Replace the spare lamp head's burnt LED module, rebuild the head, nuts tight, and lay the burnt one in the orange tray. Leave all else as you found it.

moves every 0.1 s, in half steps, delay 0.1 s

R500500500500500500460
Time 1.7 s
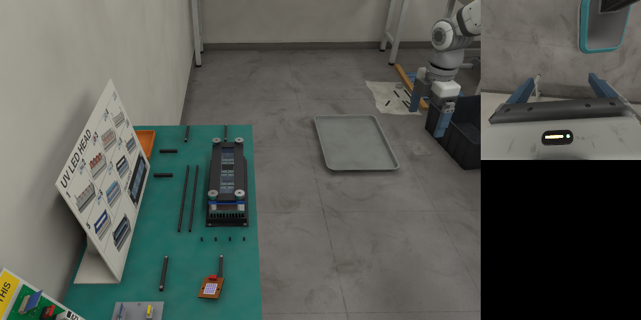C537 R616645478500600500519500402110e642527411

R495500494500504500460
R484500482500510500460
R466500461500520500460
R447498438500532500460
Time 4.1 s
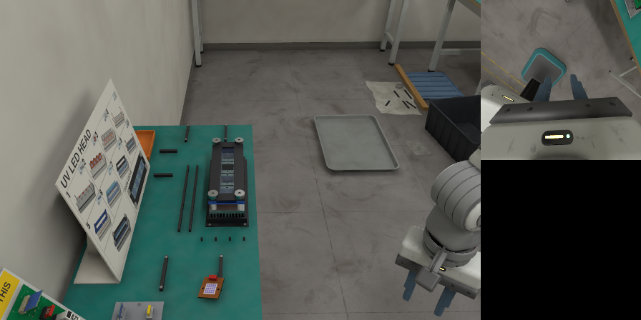C537 R571648347501600501420500560038e632522369

R500524469497512500500
R500510487
hold
hold
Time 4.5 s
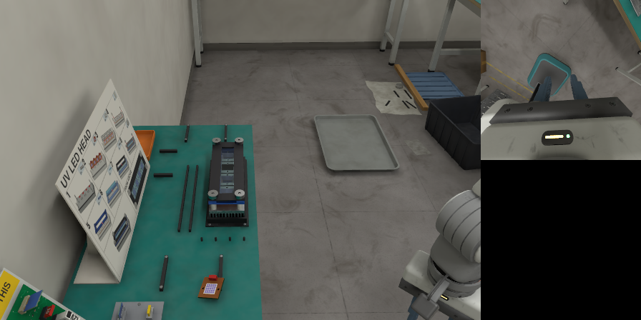C537 R571652340500600500425500566038e628524364

hold
B500500497
B500500490
B500500479
R500500503 B500500465
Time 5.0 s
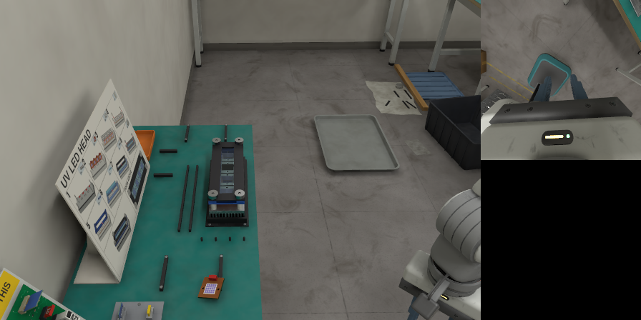C537 R571652341500600500425501566038e627524365

B500500452
B500500439
B499499427
R498500501500502500500 B499499417
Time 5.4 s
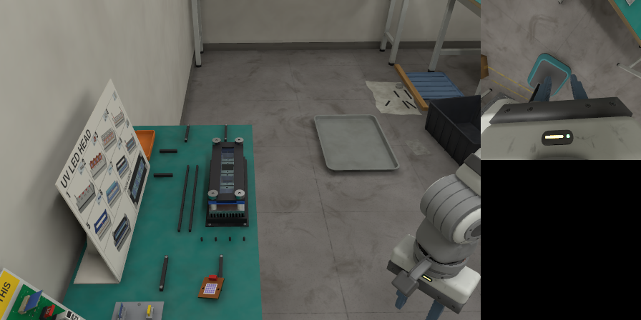C537 R568652349500600500431501572038e626524368

B500498406
R500500503 B500498398
B500497390
B500496384
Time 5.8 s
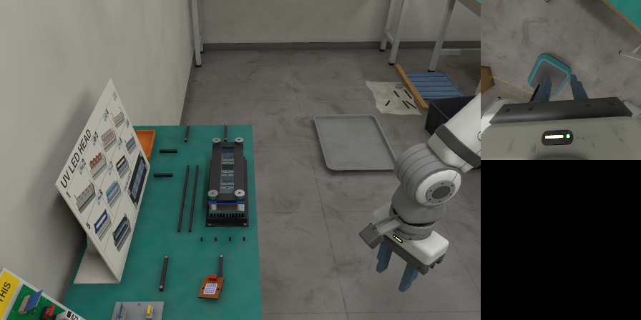C537 R564652365500600499443501582038e625524375

B501494384
B499495382
B499494382
B501490390
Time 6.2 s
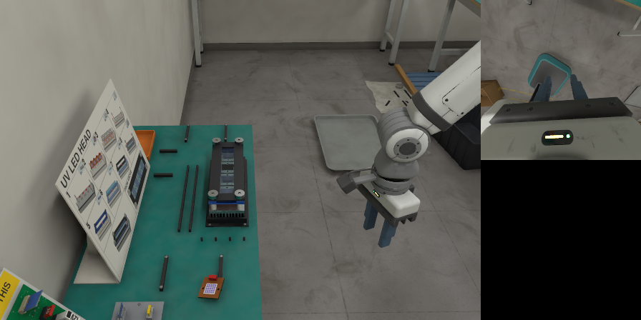C537 R564652392500600499468501595038e626524385

R498502507 B500491392
B499491395
B501487407
B502486415
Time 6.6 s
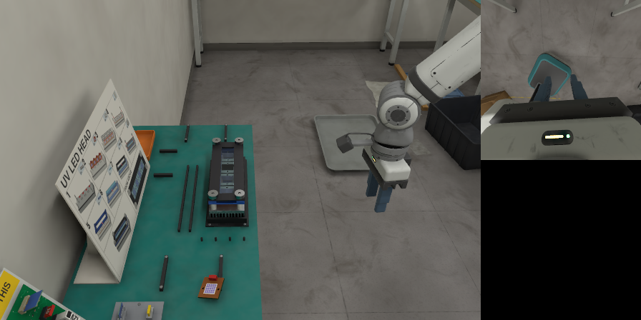C537 R570651414500600500490500600038e628524393

B501487422
R499498490 B502485434
B503484452
B501485463
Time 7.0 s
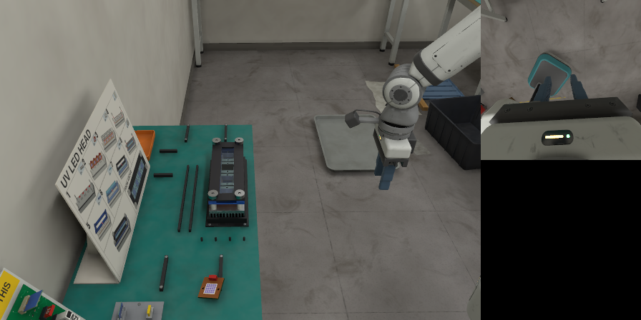C537 R577651430500600500507500600038e631524400

B501484475
R500500500 B502483488
R499500498500498500500 B506483495
R499500498 B512483504
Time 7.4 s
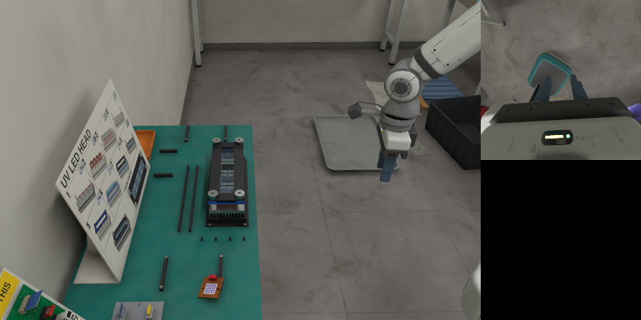C537 R580652436500600499513501599038e631524403

B519484518
R498502501 B524485531
B529485540
B535487550
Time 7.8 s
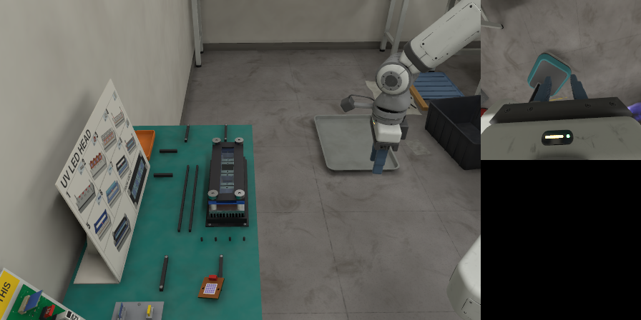C537 R576652443500600500515500599038e627524409

B540488557
R497500500 B544490564
B547491569
B551494573
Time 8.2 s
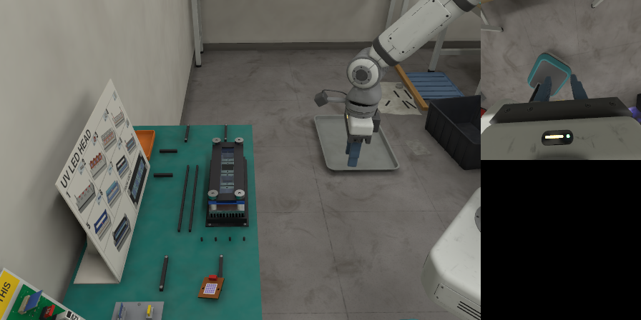C537 R562652450500600500510500599038e615524418

B553495574
B554497576
B555499577
B555501576
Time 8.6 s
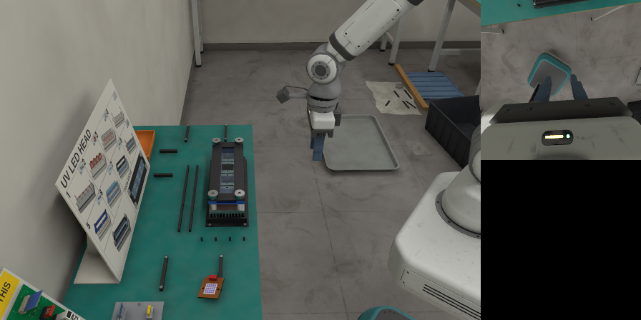C537 R542652456500600500501500600038e597524429

B554503573
B552504569
B550506563
B547507555
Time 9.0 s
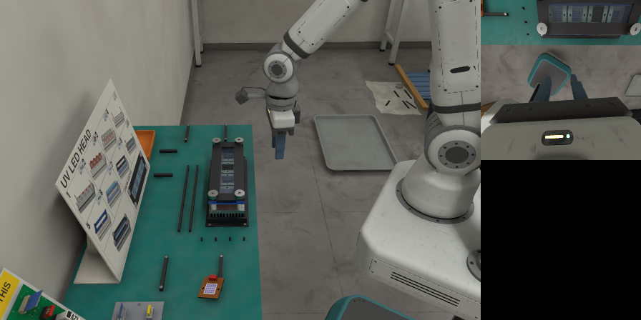C537 R521652457500600500491500600038e577524437

B542508548
B537509538
B532509525
B526510513
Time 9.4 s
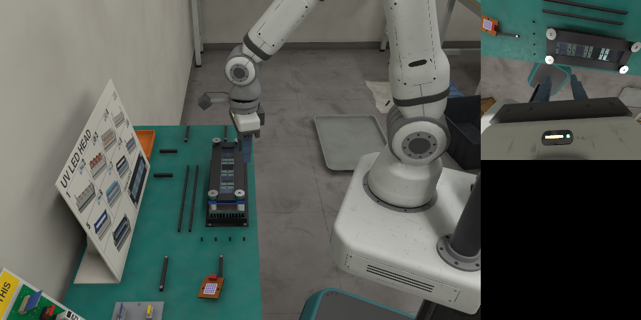C537 R499652454500600499476501597038e560524441

R501500502 B520510503
B513511495
B507511491
hold
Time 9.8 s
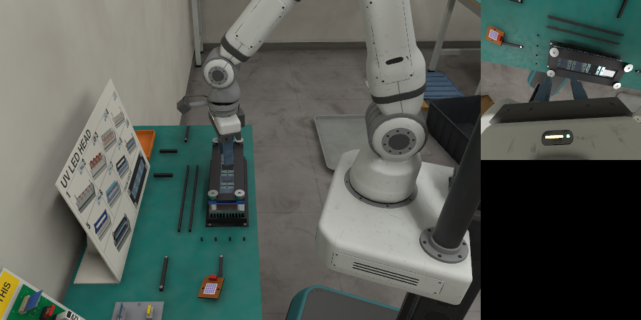C537 R489652453500600500471500596038e550524443

hold
hold
hold
hold
